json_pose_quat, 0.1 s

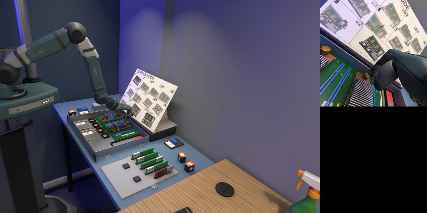R 335 506 911, 13 23 -96, 48 83 27, 0, tips 21 44 80, 18 44 123, 6 44 75. Base. Camera 1090 -450 1548, -45 80 -40, 85 52 9
{"arm": {"position": [0.335, 0.506, 0.911], "rotation": [0.035, 0.257, 0.957, 0.129], "gripper": 0.000, "thumb": [0.021, 0.044, 0.080], "index": [0.018, 0.044, 0.123], "middle": [0.006, 0.044, 0.075]}, "base": [0.000, 0.000, 0.000]}

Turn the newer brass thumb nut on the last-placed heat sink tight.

{"arm": {"position": [0.323, 0.517, 0.903], "rotation": [0.033, 0.244, 0.960, 0.130], "thumb": [0.021, 0.045, 0.080], "index": [0.018, 0.045, 0.124]}}
